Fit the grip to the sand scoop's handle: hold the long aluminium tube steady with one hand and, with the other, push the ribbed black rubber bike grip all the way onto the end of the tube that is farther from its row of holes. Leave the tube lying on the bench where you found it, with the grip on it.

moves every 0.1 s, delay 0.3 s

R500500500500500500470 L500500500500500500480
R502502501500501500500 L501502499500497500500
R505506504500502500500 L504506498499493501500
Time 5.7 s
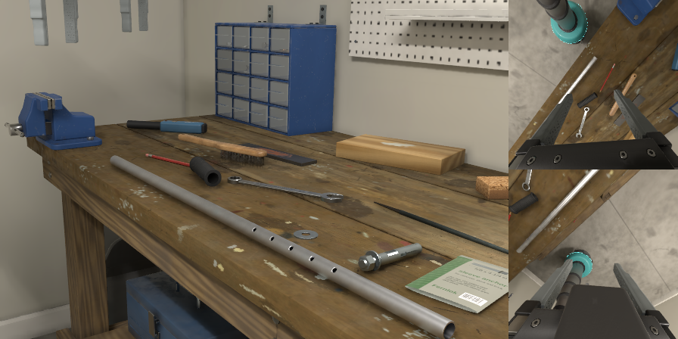C515 R428512478501600500481500402080e371464444 L440511568500600500519500598080e396462619

R510513509500505499500 L509513495497486502500
R517520513500509498500 L514521492496477504500
R521525516500511498500 L516526490495472505500
R522526517500511498500 L518527489495470504500
R521525518499511497500 L518527489495470504500
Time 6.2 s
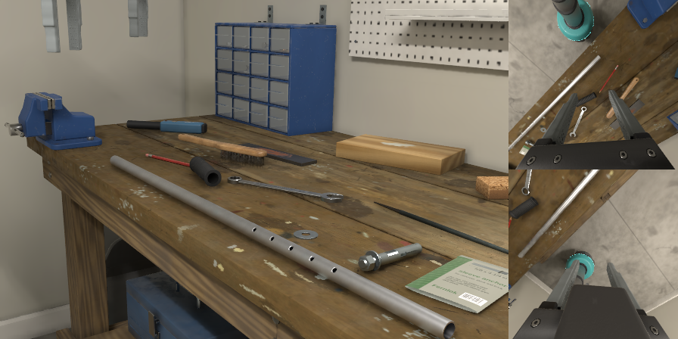C515 R431516480502600500476500403050e373465445 L442514566498600497503503600060e397463618

R521525518499511497500 L518526489495471504500e508509492
R521526517500512498500 L518526489495470504500
R521526517500511498500 L518526489495470504500
R521525517500511497500 L518527489495470504500
R521525517500511497500 L519526490495470504500
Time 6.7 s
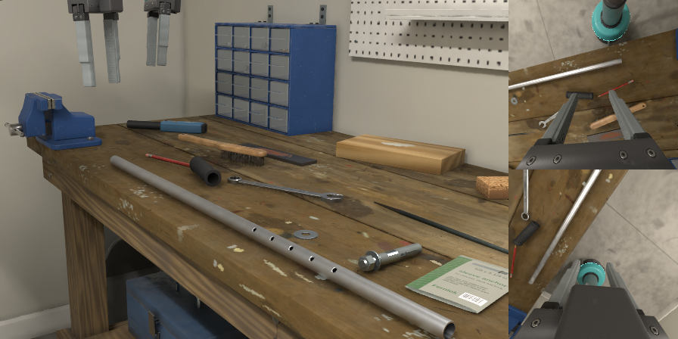C515 R444531491506600498454501411050e384471455 L453530560494599485445510583060e404470612

R522525516500511497500 L519526490495471504500
R522525517500511497500 L519526490495471503500
R521525517500511497500 L519526490495470503500
R521526517500511498500 L518526490495470504500e506510490
R520527516499511498500 L518528491495470504500
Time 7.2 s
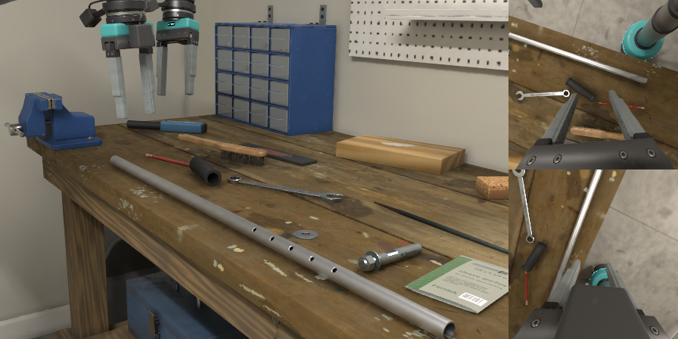C515 R455543499509600497439503421050e391477465 L462543554497597474412510546060e407476609

R519528515499511497500 L517529491495470504500
R516530513500511497500 L514530493495470504500
R513532510500511497500 L511530494495471504500
R509531507500508498500 L508528497496478502500
R506526504 L504524499498490501500
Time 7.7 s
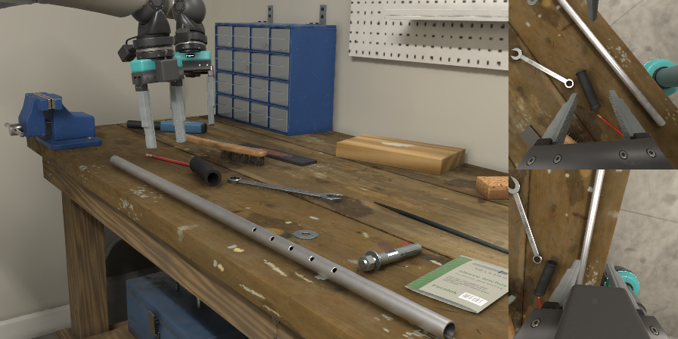C515 R465558507512599494424505435050e397488481 L471558549507594466400504491060e411484604

R502518501 L501517500
R501512500 L500511499
R500506500 L500505499
R500502501 L500502500
hold
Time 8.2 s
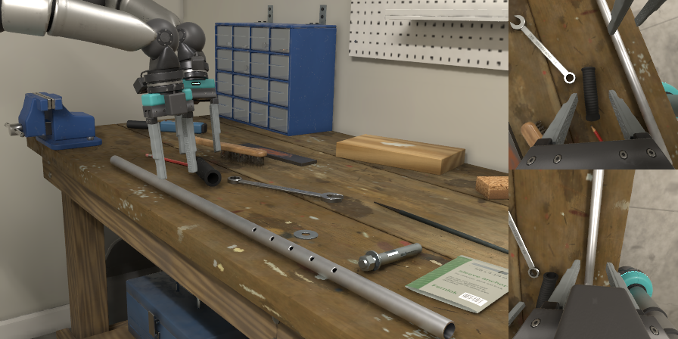C515 R468571510513599493418507443050e398499492 L474570548512593464406499467060e412491602

hold
R500500500500500500492
R500501500 L500501500
R501503501 L501503499500499500500
R502505502 L502505499
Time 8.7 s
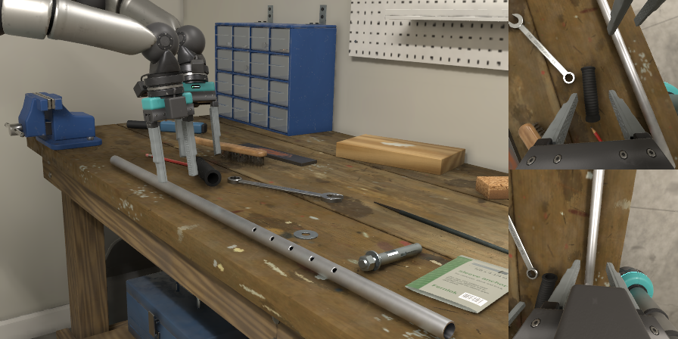C515 R468572510513599493418507443050e398500492 L474571548512593464406500467060e412492601

R502505502500501500500 L503505499
R503504501 L503505500
R503504502 L503505499
R502505502 L503505500500499499500
R502504501500500499494 L503505499500499499484
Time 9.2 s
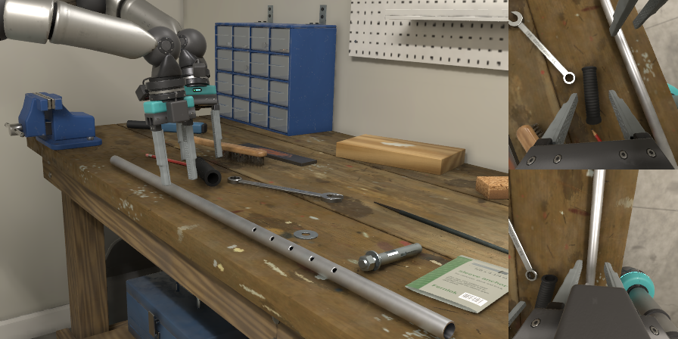C515 R469574510513599493418507443042e398502495 L475573548512593464406500466060e412493600

R501504500e498507513 L501506500
R500505499e497510519 L501506499
R498507501e497508513 L501505501
R500505500e500505502 L500506501
R499503499500500500500e500502498 L500506500
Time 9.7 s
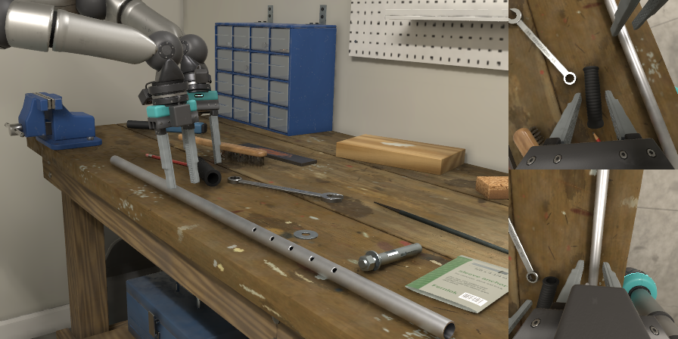C515 R470576511514599493418507443036e397505502 L476576547513593465406500465044e413495599

R499502500e500501498 L500506499
L500505500
hold
L500501500
hold
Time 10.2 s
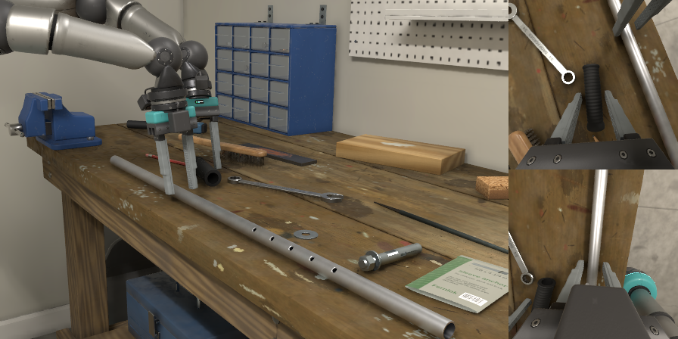C515 R470579511514599493418507443036e396507505 L476579547513593465406500465044e413497598

hold
R501501500500500499500e503498493
R503503499501500497500e505488473 L500501500501500501500
R501504499503500496500 L500503500
R498506499504500496500 L500504500
R499505501503500496500 L500504500
R500504501
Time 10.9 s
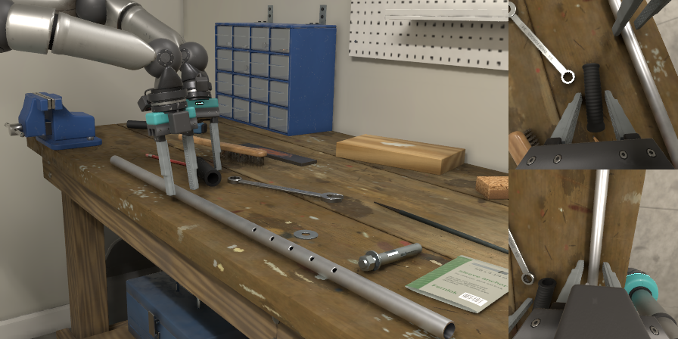C515 R470579511516598493418509443036e397505500 L476580548513593465406500465044e413498597

R500504501501500499500
R500505500
R500500500500500500500 L500500500
hold
hold
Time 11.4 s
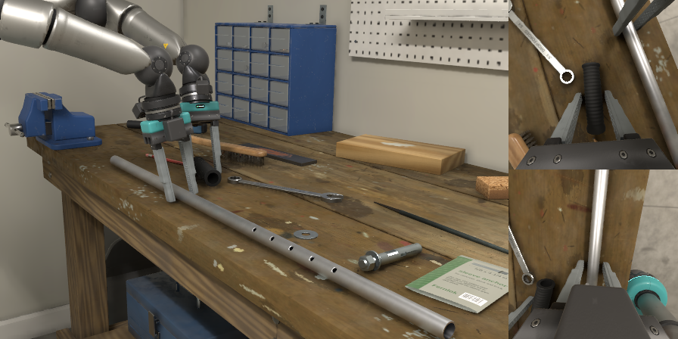C515 R470581511521598497419516444036e398502490 L476581547513593465406500465044e413499596

hold
hold
hold
R500500500500500500464 L500500500500500500488
hold
hold
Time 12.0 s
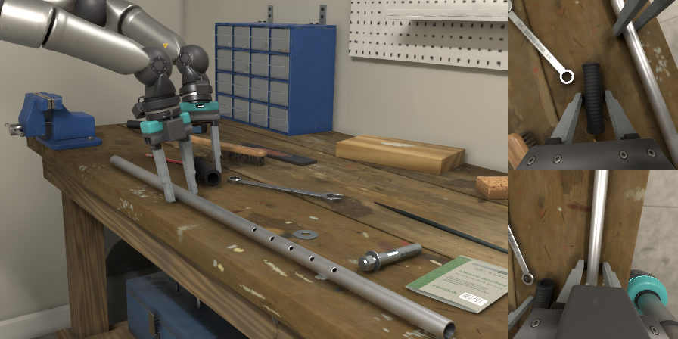C515 R470581511521598497419516444036e398502490 L476581547513593465406500465044e413499596

hold
hold
hold
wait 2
R500498500501500500500 L499493501
R500496499 L497485503
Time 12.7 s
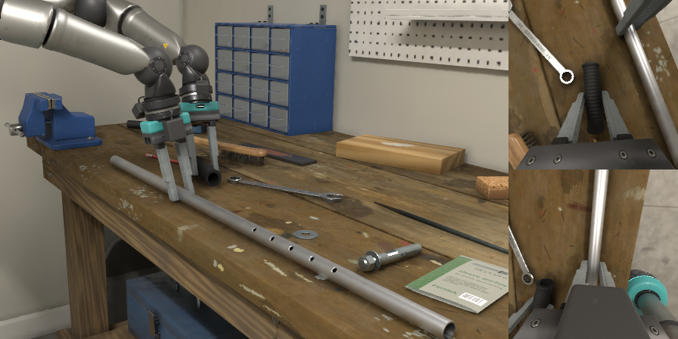C515 R470581511521598497419516444022e398502490 L476581547513593465406500465033e413499596

R500492500502500501500 L487477512
R500489501502500502500 L475475522501499501500
R500488501 L466480530503497502500
R500490501501500501500 L462488533506496504500e480483540
R500493499501500500500 L460492535508495505500e478492539
